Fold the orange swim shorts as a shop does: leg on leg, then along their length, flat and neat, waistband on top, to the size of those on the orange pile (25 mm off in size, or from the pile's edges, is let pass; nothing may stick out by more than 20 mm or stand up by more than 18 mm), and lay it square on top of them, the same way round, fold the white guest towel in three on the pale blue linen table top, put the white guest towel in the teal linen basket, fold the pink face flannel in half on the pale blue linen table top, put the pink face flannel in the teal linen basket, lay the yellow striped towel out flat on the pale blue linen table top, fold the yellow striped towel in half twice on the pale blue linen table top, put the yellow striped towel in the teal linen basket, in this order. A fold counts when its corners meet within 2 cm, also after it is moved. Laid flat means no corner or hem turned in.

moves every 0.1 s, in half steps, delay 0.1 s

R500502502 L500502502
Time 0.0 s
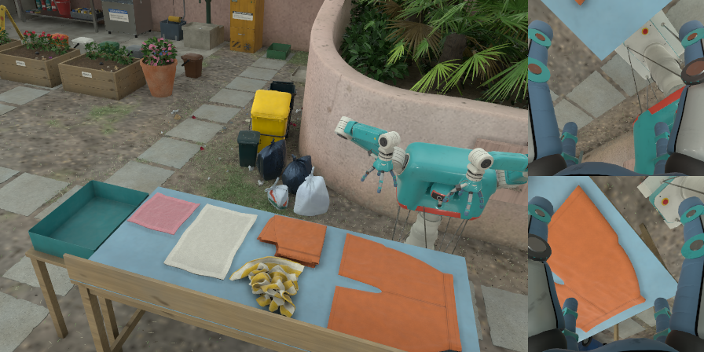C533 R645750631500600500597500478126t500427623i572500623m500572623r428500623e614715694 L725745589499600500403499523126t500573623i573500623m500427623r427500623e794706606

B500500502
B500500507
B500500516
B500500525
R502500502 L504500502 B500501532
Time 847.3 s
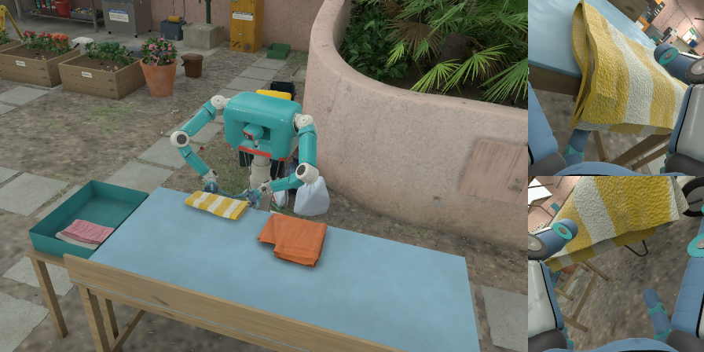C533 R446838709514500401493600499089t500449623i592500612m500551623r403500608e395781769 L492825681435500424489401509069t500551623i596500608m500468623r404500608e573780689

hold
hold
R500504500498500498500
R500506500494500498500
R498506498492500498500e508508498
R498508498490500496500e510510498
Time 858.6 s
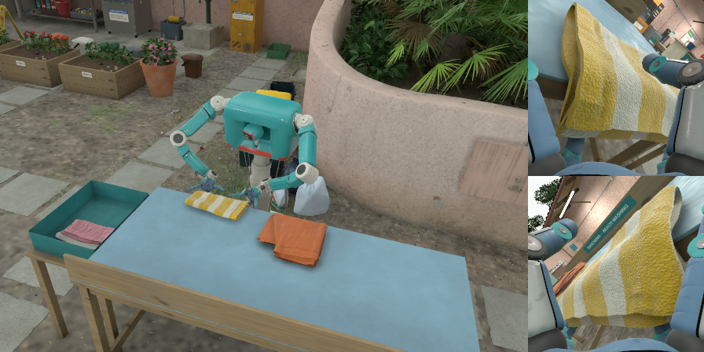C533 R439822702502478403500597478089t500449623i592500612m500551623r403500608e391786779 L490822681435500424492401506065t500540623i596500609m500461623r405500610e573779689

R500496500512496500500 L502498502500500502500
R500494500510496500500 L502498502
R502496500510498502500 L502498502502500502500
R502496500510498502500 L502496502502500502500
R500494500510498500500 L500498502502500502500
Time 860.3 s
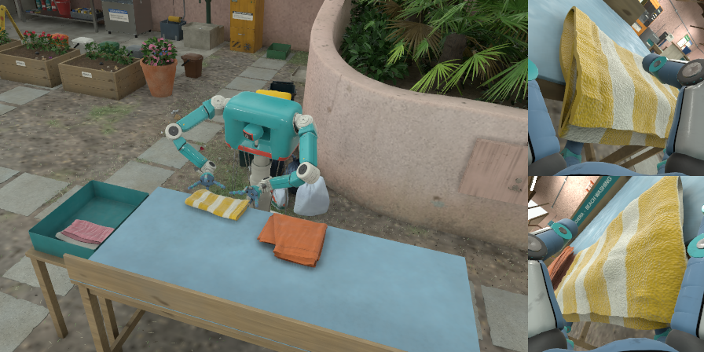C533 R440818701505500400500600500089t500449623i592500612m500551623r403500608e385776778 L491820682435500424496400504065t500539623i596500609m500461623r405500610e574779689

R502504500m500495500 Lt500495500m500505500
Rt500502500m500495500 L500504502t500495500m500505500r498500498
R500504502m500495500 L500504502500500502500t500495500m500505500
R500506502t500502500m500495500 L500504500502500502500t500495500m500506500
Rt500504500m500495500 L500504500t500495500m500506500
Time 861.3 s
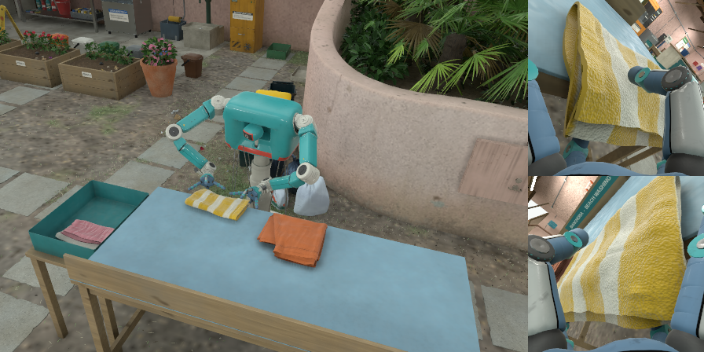C533 R440820701505500400500600500064t500460623i592500612m500537623r403500608e385777778 L491821681435500424498400501033t500523623i596500609m500477624r406500610e574780689

Rt500505500m500495500 Lt500495500m500506499
R500506500t500505500m500495500 L502504500500500502500t500495500m500506499
Rt500506500m500495500 Lt500495500m500506500
R502504502t500506500m500495500 L500504502t500495500m500505500
R502504502t500506500m500495500 L500502502502500500500t500495500m500505500
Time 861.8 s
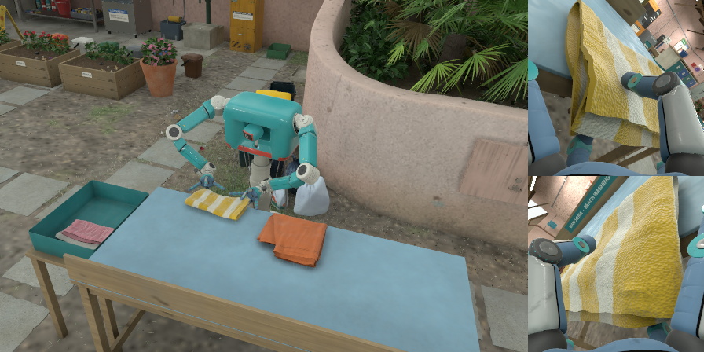C533 R439821700505500400500600500049t500468623i592500612m500530623r403500608e386777778 L491822681435500424500400500018t500515623i596500609m500484623r406500610e574780689

R500506502t500506500m500495500 Lt500495500m500506500
Rt500506500m500495500 Lt500495500m500506500
R500504500t500506500m500495500 L500502500t500494499m500507499
R502504500t500506500m500495500 Lt500493499m500508499
Rt500506500m500495500 Lm500505498
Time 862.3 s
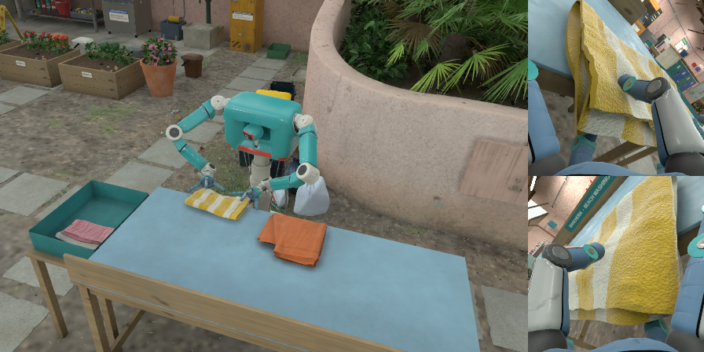C533 R440822700505500400500600500033t500478623i592500612m500524623r403500608e386778778 L491822681435501424500400499010t500512625i596500609m500488625r406500610e574780689

R500502502t500506500m500494500 Lt500488493i499500500m500518490r499500499
Rt500506500m500494500 Lt500478486i497500502m500531479r502500501
Rt500506500m500494500 Lt500473480i495500504m500538469r504500504
Rt500506500m500494500 Lt500474481i495500504m500537470r505500504
Rt500506499m500494499 Li496500503m500536471r505500503
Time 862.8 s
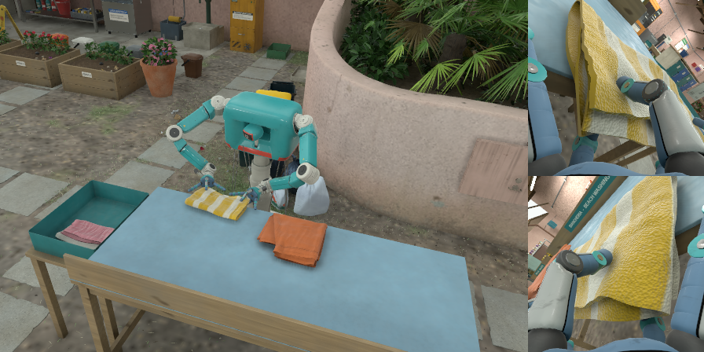C533 R440822701505500400500600500017t500487624i592500612m500517624r403500608e386778778 L491822681435501424500400499005t500509624i589500614m500490624r410500614e574780689

Rt500506499m500493499 Lr504500503
Rt500506499m500493499 Li498500501r505500503
Rt500507499m500493499 Lr505500503
Rt500506499m500497499 Lr503500502
Rt500512493i503500498m500483491r501500501 Lr504500502
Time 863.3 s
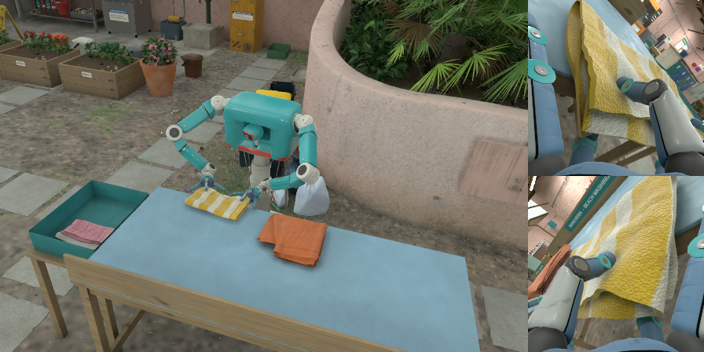C533 R440822701505500400500600500010t500491625i592500612m500514625r403500608e386778778 L491822681435501424500400499005t500509624i582500619m500490624r417500618e574780689

Rt500521486i501500500m500470480r504500503 Li503500498
Rt500526480i497500502m500463471r506500505 Lr502500501
Rt500525481i494500505m500464472r505500504 Lr503500501
Ri494500504r505500504
Ri497500502r505500504 Li505500497r493500495
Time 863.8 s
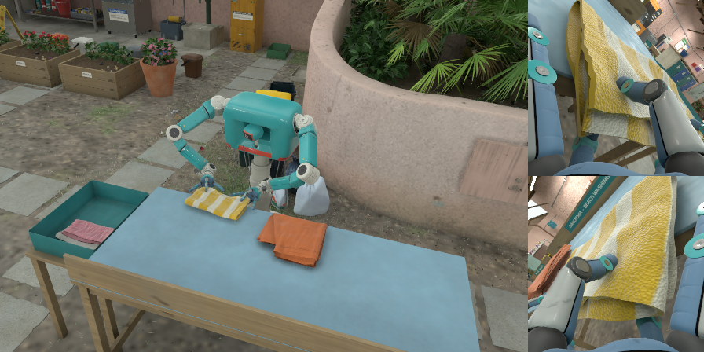C533 R440822701505500400500600500006t500493624i588500615m500512624r409500613e386778778 L491822681435501424500400499005t500509624i581500620m500490624r421500621e574780689

Ri498500501r506500504 Lr487500492
Ri496500503r506500504 Li505500497r487500492
Ri495500503 Li502500499r489500492
Ri497500502r504500503 Lr492500493
Ri499500500
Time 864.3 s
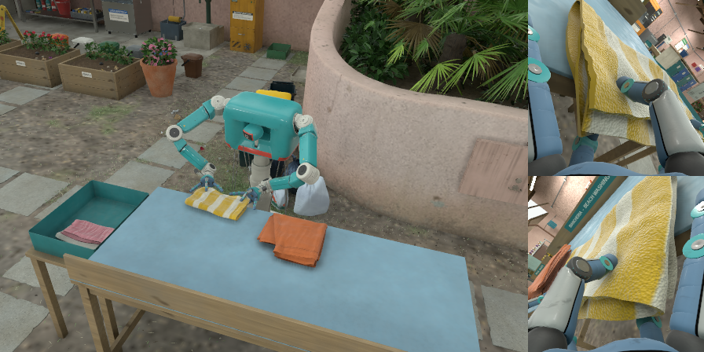C533 R440822701505500400500600500006t500493624i582500619m500512624r416500618e386778778 L491822681435501424500400499005t500509624i586500617m500490624r407500611e574780689

Ri499500500r501500501 Li499500500
Rr498500499 Li499500501r498500498
Ri497500502 Li497500501
Ri496500502 Li496500502
hold
Ri499500500 Li495500502
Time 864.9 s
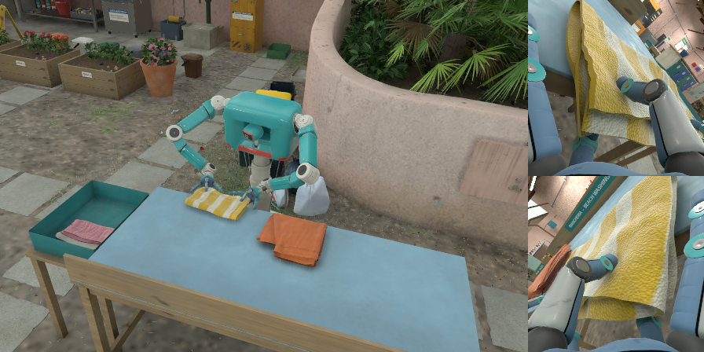C533 R440822701505500400500600500006t500493624i579500621m500512624r417500619e386778778 L491822681435501424500400499005t500509624i582500619m500490624r403500607e574780689

Ri499500500 Li495500502
Ri499500500r495500496 Li495500502
Li495500502
Li495500501
Rr495500496 Li496500501
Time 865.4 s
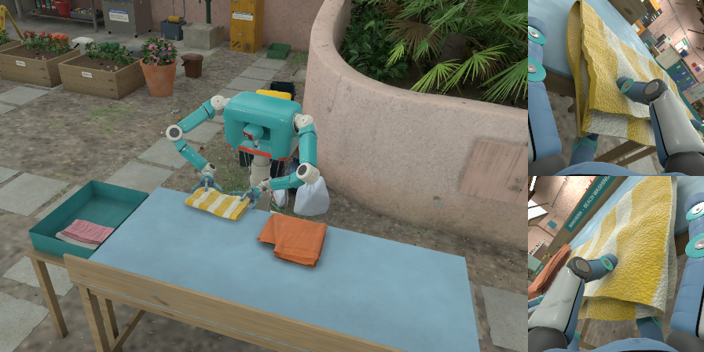C533 R440822701505500400500600500006t500493624i576500621m500512624r415500618e386778778 L491822681435501424500400499005t500509624i576500622m500490624r403500607e574780689

Li496500501
Li495500501
hold
Li496500500
Rr495500496 Li496500500
Li496500500
Li495500500
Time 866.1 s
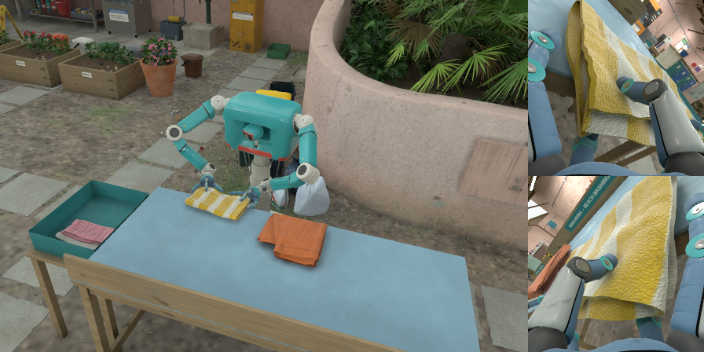C533 R440822701505500400500600500006t500493624i576500621m500512624r414500617e386778778 L491822681435501424500400499005t500509624i564500623m500490624r403500607e574780689

Li495500500
Rr495500496
hold
R500500502502500500500 L502498502502500500500
R500498502506500498500r495500496 L502496502504500498500
R500494500508500496500 L500494500508500496500
R500494500510500496500r495500496 L500492500512500496500
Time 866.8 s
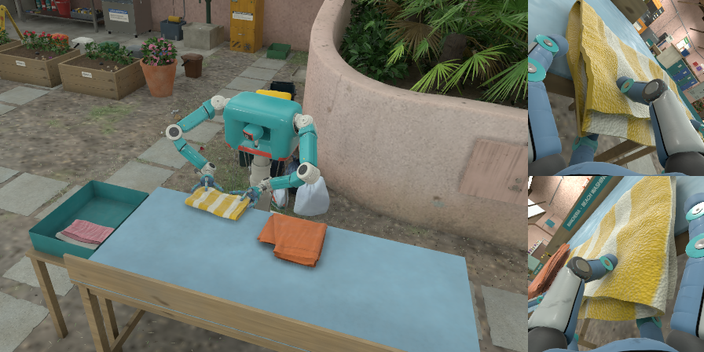C533 R440822701505503400501600503006t500493624i576500621m500512624r412500616e386777778 L491821681435503424499400497005t500509624i560500623m500490624r403500607e574779689

R500492500512500496500r495500496 L500490500514500494500t500475482
R502490500514500494500t500524482 L500488500514500494500
R502488500516500493500r495500496e490464494 L500486500514500494500
R500488500516500493500r495500496e490460492 L500486500516500493500
R500488498516498493500 L500486498516500493500
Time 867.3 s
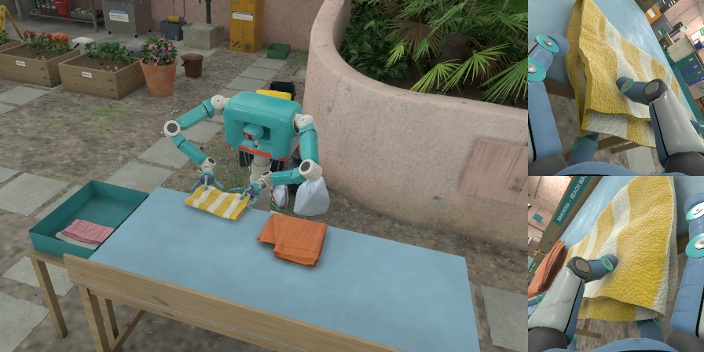C533 R440819700506515401507599515006t500493624i576500621m500512624r408500613e383771777 L491818681435517426493402484005t500509624i560500623m500490625r403500607e576773686

R500488498516498493500r496500496 L498486500516500493500
R500486498516500493500r496500496 L500484498516500491500
R500486500516500493500r496500496 L500484498516500491500
R500486498516500493500 L500484498518500493500
R500486498516500493500 L498484498518500493500
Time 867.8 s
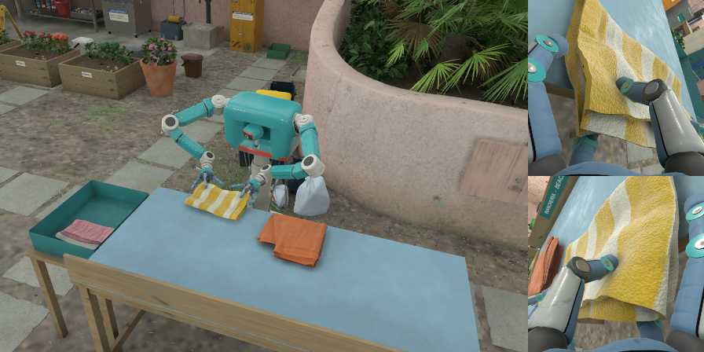C533 R439815699507529405513595530006t500494623i576500621m500513624r405500610e381762776 L491814680437532429486406469005t500509624i560500623m500490625r403500607e578765684

R500486498516500493500r496500496 L498482498516500493500
R500486498516500493500r496500496 L500484498516500493500
R498486498516500493500r496500496 L500482496516500493500
R500486498516500491500r496500496 L498482496516500493500
R500484496516500491500r496500496 L498482496516500493500
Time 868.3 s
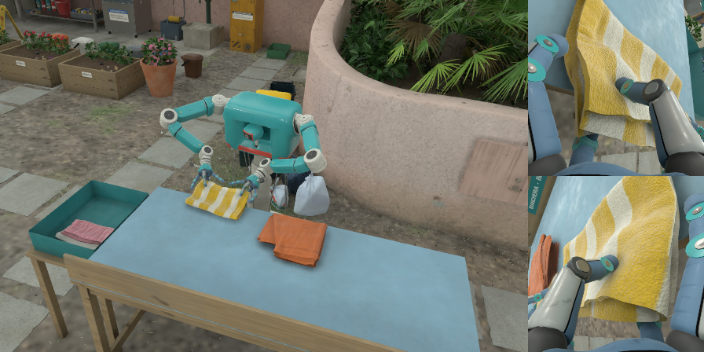C533 R439812698510543410519588544005t500494623i576500621m500513624r403500608e380753775 L490810679439547436481413455005t500508623i560500623m500490625r403500607e580756682

R500484496516500493500 L498482496516500493500
R500484496516500493500 L498482496516500493500
R498484496516500493500 L498480496516500493500
R496482494516500493500 L498480494516500491500
R496482494516500493500 L498480492518500493500
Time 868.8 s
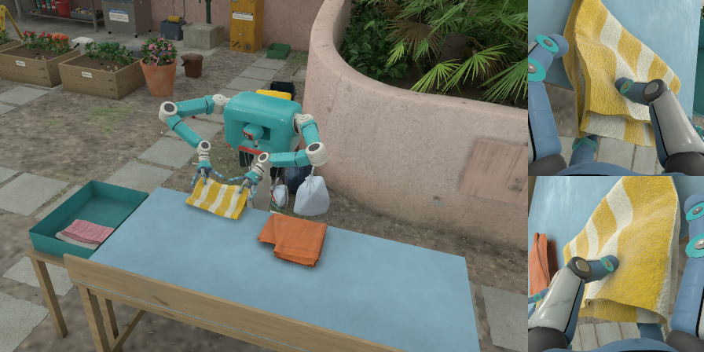C533 R439807697513555417524579556005t500494623i576500621m500513624r399500604e380742774 L490805678443560444475422443005t500508623i560500623m500490625r403500607e581746682

R498482494516500493500 L496480492516500493500
R498482494516500493500 L496480492516498493500
R496480494516500493500 L496480492516500493500
R496480492516500493500 L496478492516500493500
R498480492516500493500 L498478490516500493500
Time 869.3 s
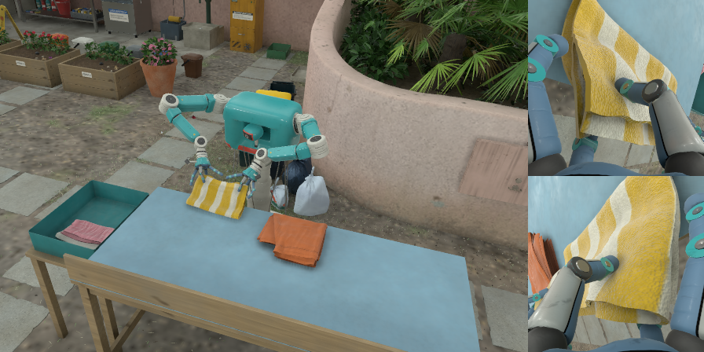C533 R438802695517565426529568567005t500495623i576500621m500513625r399500604e382730774 L488800675447571454470434431005t500508623i560500623m500489625r403500607e581736682

R498482492516500493500 L498478490516500493500e494454508
R498484494514500494500 L496480492514500494500
R496484496512500496500 L496482494512500496500
R496488496508500498500 L498486496510500498500
R500492496506500498500 L500490498508500498500
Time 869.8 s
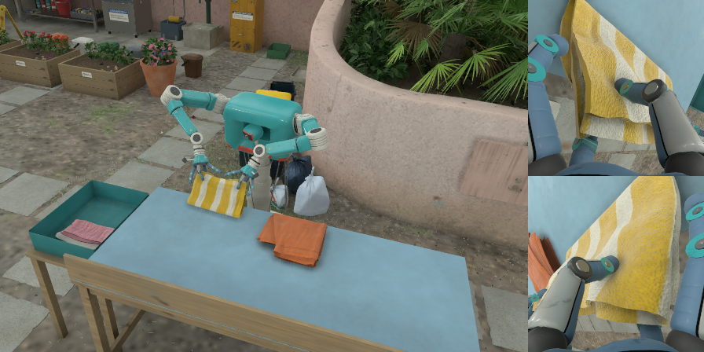C533 R436797693520573435532558575005t500495622i576500621m500513625r399500604e387717772 L487795673451580464467445423005t500507623i560500623m500489625r403500607e580727683

R500496500
L498500500
L500502502
hold
hold
hold
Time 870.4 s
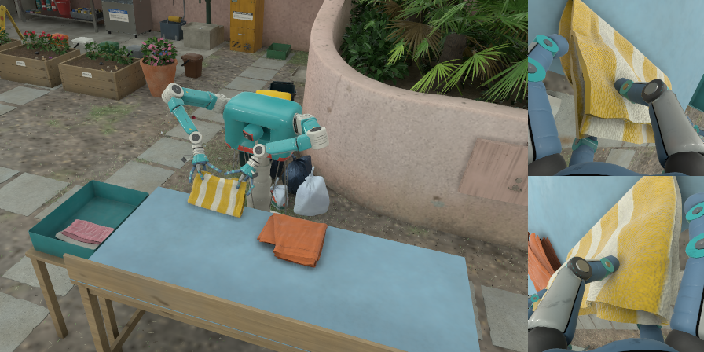C533 R436796692521574436533556576005t500495622i576500621m500513625r399500604e389714772 L487794673452581466466447422005t500507623i560500623m500489625r403500607e580725684

hold
R502500504
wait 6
Re486514508
Re474536513
R500502502e472542515
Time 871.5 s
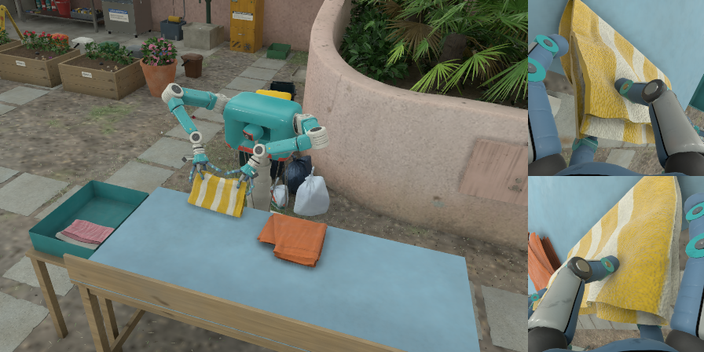C533 R437796693521574436533556576005t500495622i576500621m500513625r399500604e388716772 L487794673452581466466447422005t500507623i560500623m500489625r403500607e580725684

Re474544515
Re475548517
R500500502500500498500e477550517
Re480550515
Re484550512
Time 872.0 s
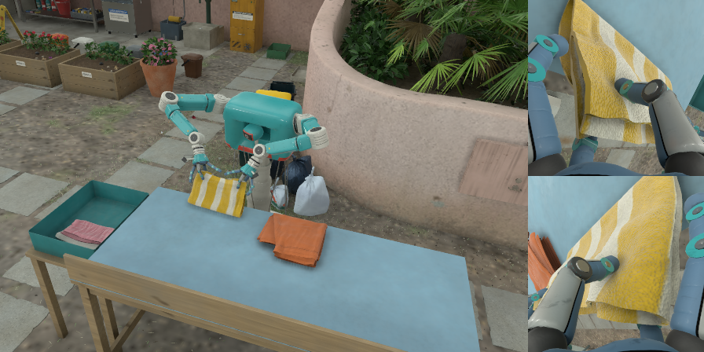C533 R437796693521574436533556576005t500495622i576500621m500513625r399500604e381729776 L487794673452581466466447422005t500507623i560500623m500489625r403500607e580725684

Re484554511
Re490556510
R500500502e492552510
R500496500500500498500e498528504 L500498500502498500500
R502496500504500498500e498504502 L500498498506498498500
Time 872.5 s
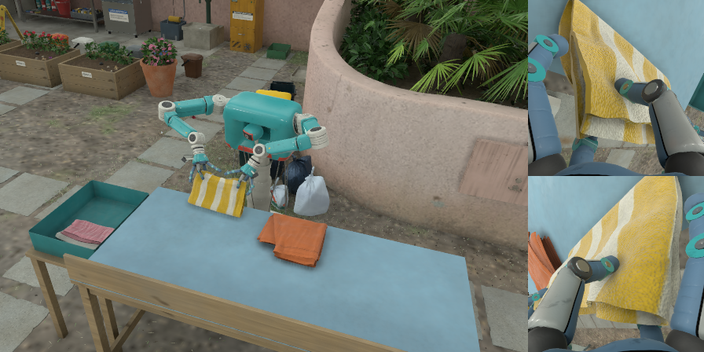C533 R436796693521574436533556576005t500495622i576500621m500513625r399500604e377744779 L487793673452581466466447422005t500507623i560500623m500489625r403500607e579725684

R500492498508500498500 L500492496508500496500
R500490498510500496500 L498488496510500496500
R500490498512500496500 L498486496512500496500
R500486496512500494500 L496484494514500496500
R498486496512500494500 L498484494514500494500
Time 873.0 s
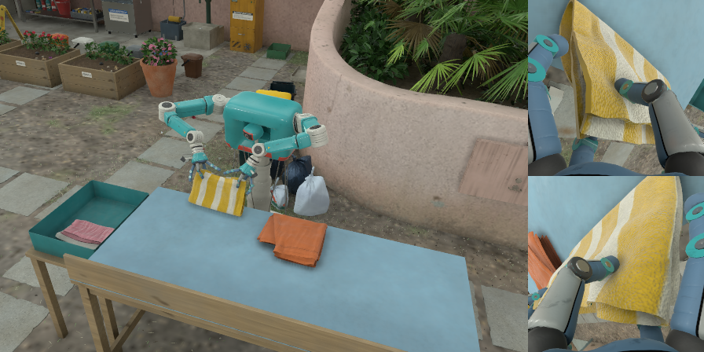C533 R436794692523578442535549580005t500495622i576500621m500513625r399500604e378743778 L487791671455585472465455418005t500507623i560500623m500489625r403500607e578723684

R498486496514500494500 L498486494514500494500
R498486496514500496500 L498486494514500494500
R498486496514500496500 L498486494514500494500
R498486496512500494500 L496484494514500496500
R500486496512500494500 L496486496514500496500
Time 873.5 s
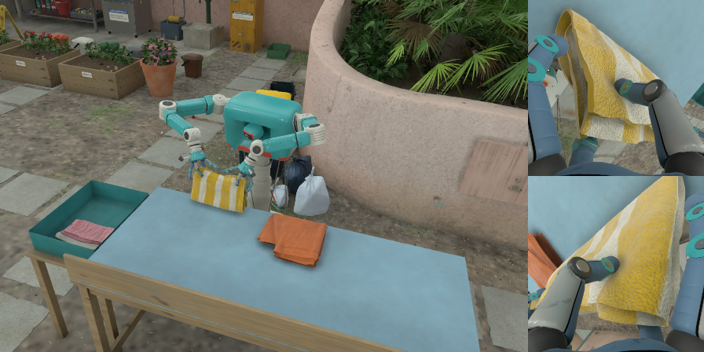C533 R435790690528583452537537585005t500495622i576500621m500513625r399500604e380740775 L486787670461591484462469413005t500507623i560500623m500489625r403500607e576721685

R500486496514500496500 L498486494514500494500
R498486496514500496500 L500486494514500494500e484492503
R498486496512500494500 L498486494514500494500
R498486496512500494500e510488486 L496484494514500494500
R498486496514500494500e509486484 L498486494514498494500
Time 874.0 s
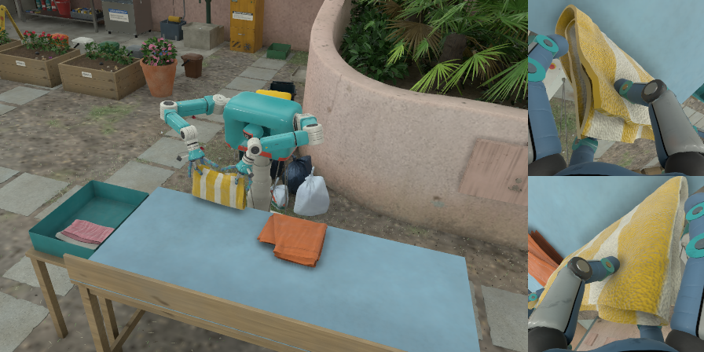C533 R435786689532587462539524589005t500495622i576500621m500514625r399500604e382739772 L485783668466594497461483410005t500507623i560500623m500489626r403500607e573721685

R498486496514500496500 L498486494514498496500
R498488496512500496500 L498488496514500496500
R498488496510500496500 L498488496512500496500
R500492498508500496500 L498492498510500496500
R502494500506500498500 L500494498506500498500
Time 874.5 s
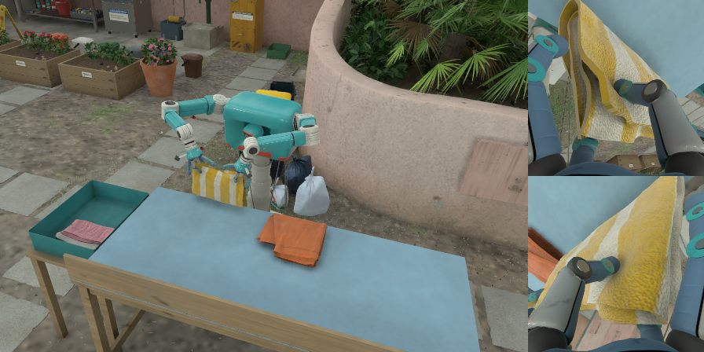C533 R434782688537589473539512591005t500496622i576500621m500514625r399500604e385737768 L485779666471595509461497408005t500506622i560500623m500488626r403500607e568723684

L500496500502500498500
R500498502
hold
hold
hold
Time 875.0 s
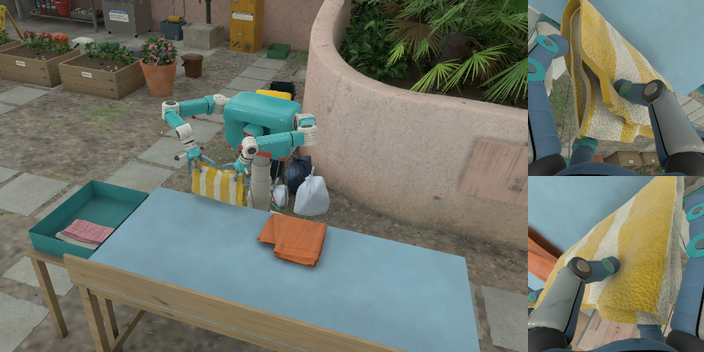C533 R434781688538589475539509591005t500496622i576500621m500514625r399500604e386737767 L484778666473595512460500408005t500506622i560500623m500488626r403500607e567723684

hold
hold
hold
hold
hold
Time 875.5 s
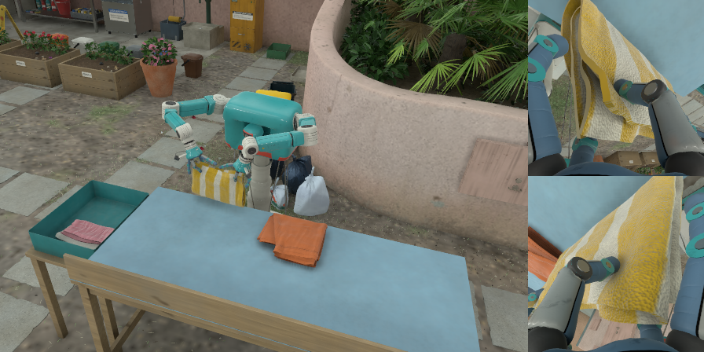C533 R434781688538589475539509591005t500496622i576500621m500514625r399500604e386737767 L484778666473595512460500408005t500506622i560500623m500488626r403500607e567723684

hold
hold
hold
hold
B499500499
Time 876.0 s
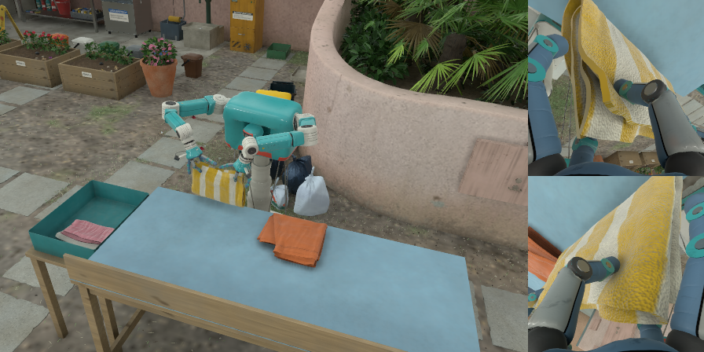C533 R434781688538589475539509591005t500496622i576500621m500514625r399500604e386737767 L484778666473595512460500408005t500506622i560500623m500488626r403500607e567723684

B500500495
B501500488
B502500478
B503499470
B503498464
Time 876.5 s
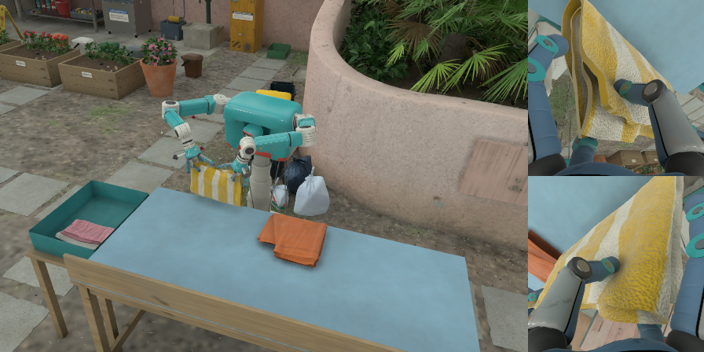C533 R431781690537589474542509590005t500496622i576500621m500514625r399500604e385737771 L481779666473595513458500409005t500506622i560500623m500488626r403500607e563723682

R498502500 L500502500502500500500 B504496459
R500502500 B505495453
L498502500 B506493448
B506490446
B507487443
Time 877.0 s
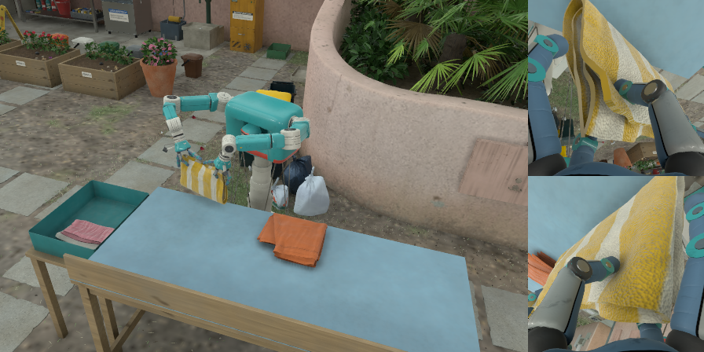C533 R414781704531589468558509581005t500495622i576500621m500514625r399500604e383737791 L458778672476595518442501418004t500506622i560500623m500488626r403500607e542723672

R500502500 L502502500 B508485439
R498502500500502498500 B509482437
B511479436
B512475437
R500504500 B512473439
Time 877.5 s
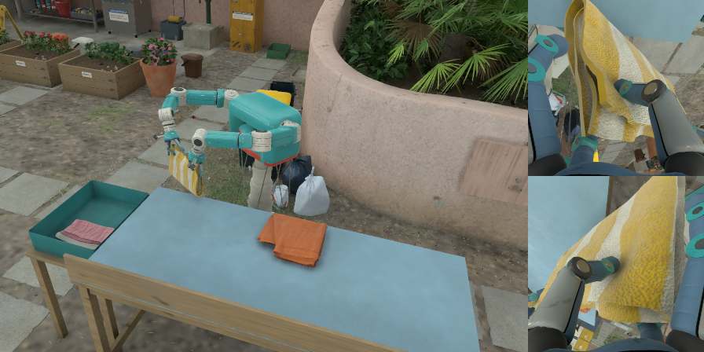C533 R392781731521589460579509561005t500495622i576500621m500513625r399500604e387737824 L426778688482595524421500438004t500506622i560500623m500488626r403500607e507723664

B512470440
B512467441
L502500502 B510464441
L506498502500502502500 B509462441
R514494502 B509458444
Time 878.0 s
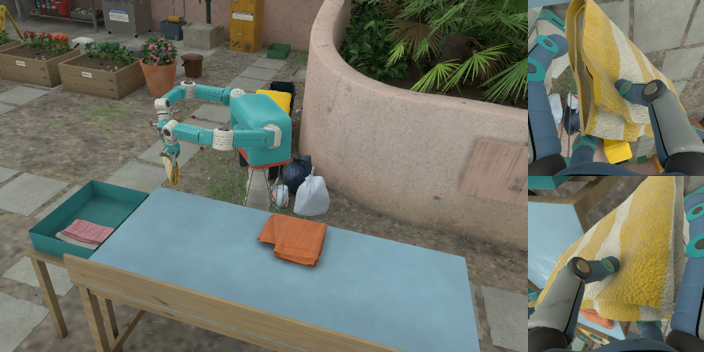C533 R374782764509589455594508534005t500495622i576500621m500513625r399500604e399737855 L393779713491595529406501465004t500506622i560500623m500488626r403500607e464723666

B508456443
B506453442
R500500506500500500500 L502500506 B504451444
R504500508 B501452437
B502451430
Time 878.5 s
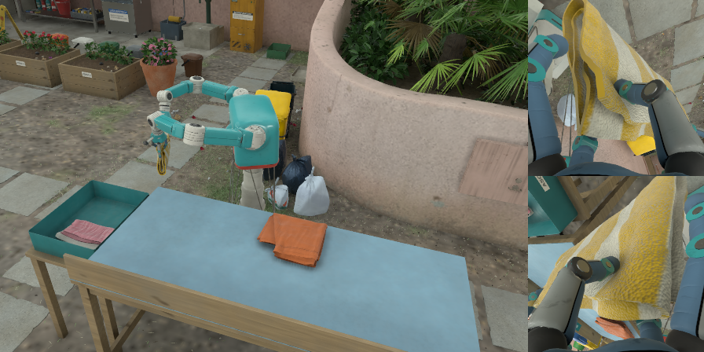C533 R367782791499589454599508513005t500495622i576500621m500513625r399500604e411736876 L374779737497595530401501487004t500506622i560500623m500488626r403500607e434722675

B505451438
B502456465
B500458474
R513490484 L513494484 B504456471
B503457482
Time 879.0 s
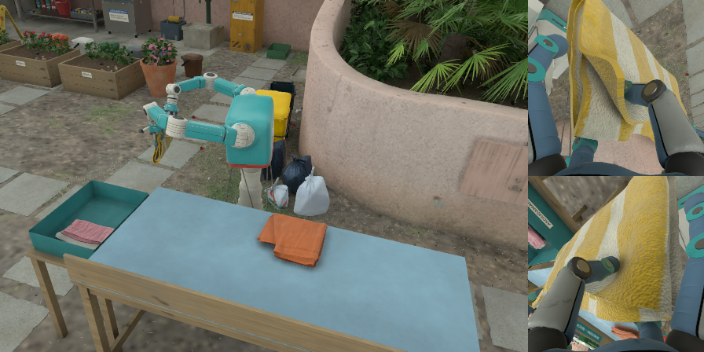C533 R371780820488589456599509492005t500495622i576500621m500513625r399500604e430736895 L366778765502595531400500508004t500506622i560500623m500488626r403500607e409722694

L498504506498500500500 B499459497
R511490482502498502500 L511494480 B497459501
B498459501
B502459501
L500504506 B510460506
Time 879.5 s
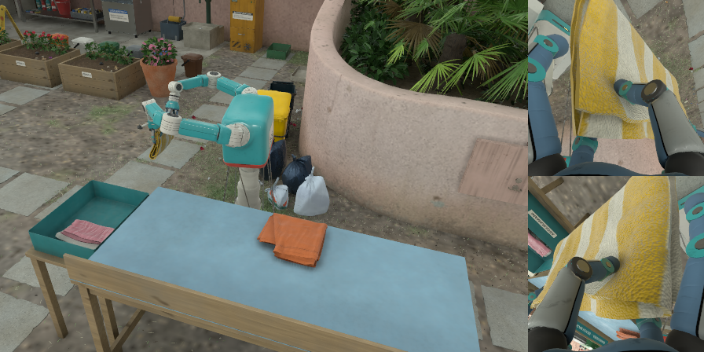C533 R369781829486589457599509487005t500495622i576500621m500513625r399500604e434736899 L362778775504595530401500513004t500506622i560500623m500488626r403500607e402722699

B517461513
B524461516
B531462518
B538462518
B544463518
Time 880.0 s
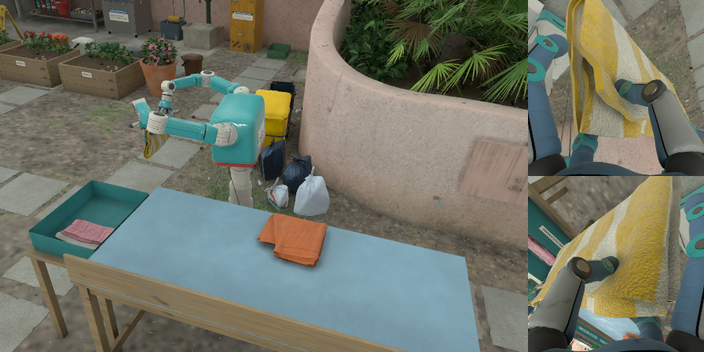C533 R355782833486590458599508485005t500495622i576500621m500513625r399500604e425736904 L346780779506595530401501516004t500506622i560500623m500488626r403500607e388721704

L516492505 B549464518
B554465519
B558465521
B562467522
B565468523
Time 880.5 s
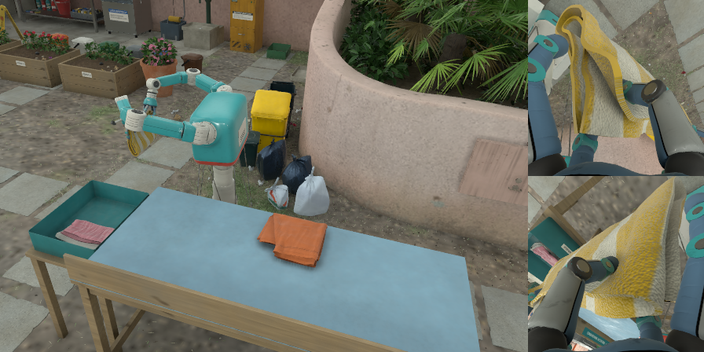C533 R330781838485590458598509484005t500495622i576500621m500513625r399500604e398736911 L320779784505595530401500517004t500506622i560500623m500488626r403500607e358720711

B566469523
B567470524
B568472525
R490508506 B569473525
B568474524
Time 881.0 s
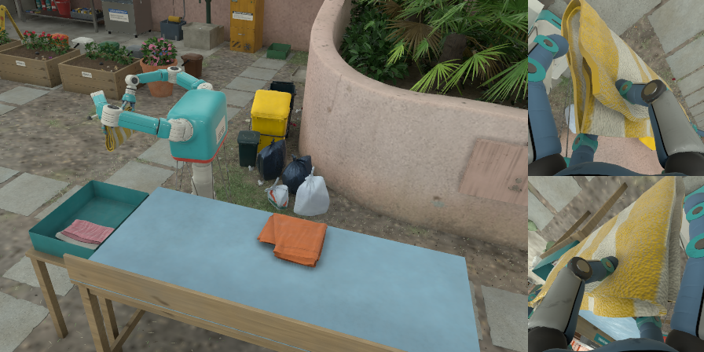C533 R293780847484589458598509483005t500495622i576500621m500513625r399500604e360737916 L284778793505595530402499517004t500506622i560500623m500488626r403500607e319722721

B565476524
B563477524
B560478524
B556479524
L502500500 B551480524
